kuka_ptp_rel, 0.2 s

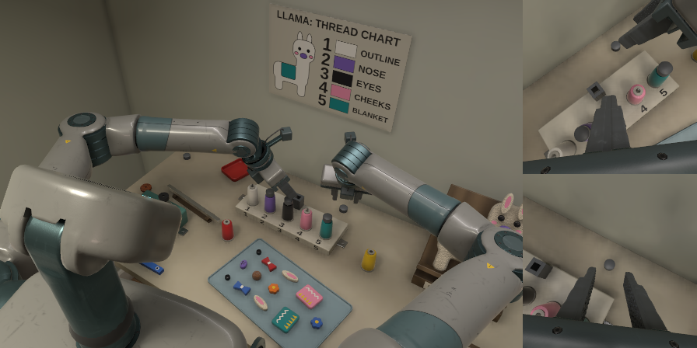R joints 81 37 -84 99 -123 75 59, 750 -179 95, 50 5 -87, 9 -100 0, 44. L joints 87 22 -90 96 -109 63 33, 698 -40 114, 35 -35 -87, -71 -71 0, 0. Torso joints 676. Base. Camera -134 -248 921, 71 25 -65, 32 -95 -1

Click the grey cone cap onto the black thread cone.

R: PTP_REL {A1 -0.06, A2 -0.13, A3 -0.01, A4 -0.42, A5 0.10, A6 -0.16, A7 -0.26}
L: PTP_REL {A1 -1.17, A2 -0.14, A3 -0.40, A4 -0.62, A5 -0.96, A6 -0.80, A7 -0.22}
